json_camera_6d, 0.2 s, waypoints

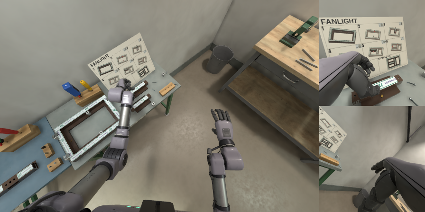R 310 83 663, 10 -28 95, -8 -96 -27, 96, tips 15 -12 123, 26 105 124, 5 106 125, -16 106 122, -40 102 103. L -201 -146 831, 45 -1 89, 61 73 -30, 43, tips 15 -18 124, 23 -76 125, 5 -77 126, -13 -77 122, -34 -77 110. Base. Camera 845, 0 -36 -93
{"right": {"position": [0.310, 0.083, 0.663], "rotation": [-0.992, 0.044, 0.121, -0.075, -0.959, -0.273], "gripper": 0.096, "thumb": [0.015, -0.012, 0.123], "index": [0.026, 0.105, 0.124], "middle": [0.005, 0.106, 0.125], "ring": [-0.016, 0.106, 0.122], "little": [-0.040, 0.102, 0.103]}, "left": {"position": [-0.201, -0.146, 0.831], "rotation": [0.648, -0.683, -0.337, 0.613, 0.731, -0.301], "gripper": 0.043, "thumb": [0.015, -0.018, 0.124], "index": [0.023, -0.076, 0.125], "middle": [0.005, -0.077, 0.126], "ring": [-0.013, -0.077, 0.122], "little": [-0.034, -0.077, 0.110]}, "base": [0.000, 0.000, 0.000]}

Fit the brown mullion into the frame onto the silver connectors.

{"right": {"position": [0.309, 0.083, 0.663], "rotation": [-0.992, 0.045, 0.118, -0.075, -0.959, -0.273], "gripper": 0.096, "thumb": [0.015, -0.012, 0.123], "index": [0.026, 0.105, 0.124], "middle": [0.005, 0.106, 0.125], "ring": [-0.016, 0.106, 0.122], "little": [-0.040, 0.102, 0.103]}, "left": {"position": [-0.189, -0.151, 0.852], "rotation": [0.628, -0.710, -0.318, 0.656, 0.703, -0.273], "gripper": 0.044, "thumb": [0.016, -0.017, 0.124], "index": [0.023, -0.076, 0.125], "middle": [0.005, -0.077, 0.125], "ring": [-0.014, -0.077, 0.122], "little": [-0.034, -0.077, 0.110]}, "base": [0.000, 0.000, 0.000]}
